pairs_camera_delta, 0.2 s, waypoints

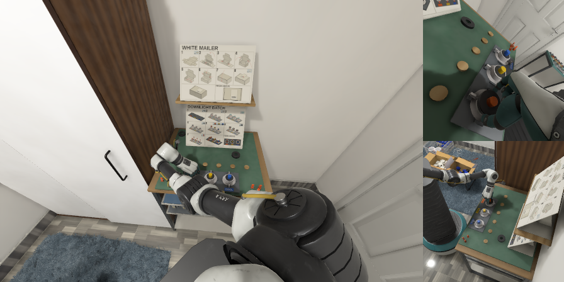R -114 193 828, 0 74 67, 99 8 -8, 37, tips 16 11 124, 15 80 126, 7 45 63, -10 43 56, -22 42 51. Base. Head -43 42. Camera 754, 0 -74 -67

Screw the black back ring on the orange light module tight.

position x=+0 y=-2 z=-1 rotation rx=+0.0 ry=-19.1 rz=-17.6 grip=+7 thumb thumb_x=+0 thumb_y=-5 thumb_z=+0 index index_x=+0 index_y=+5 index_z=+0 middle middle_x=+0 middle_y=+0 middle_z=+0 ring ring_x=+0 ring_y=+0 ring_z=+0 little little_x=+1 little_y=-1 little_z=+1 | base forward=+0 left=+0 turn_left=+0.0
